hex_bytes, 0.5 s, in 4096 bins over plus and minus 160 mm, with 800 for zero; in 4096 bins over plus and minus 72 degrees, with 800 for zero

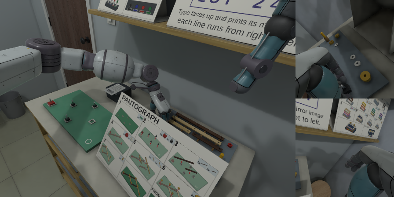R 192 87 174, 0 100 -1, 100 0 7, 119, tips 21 -14 152, 30 130 154, 6 130 155. L 88 577 609, 0 100 0, -69 -1 73, 17, tips 21 -32 153, 23 -84 155, 9 -54 92. Base. Camera 609, 3 58 81, 100 -6 0

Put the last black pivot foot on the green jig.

8008008008008008000008008008008008008008008008008027FF826800800800EC58027BD800809843801800800800800800800
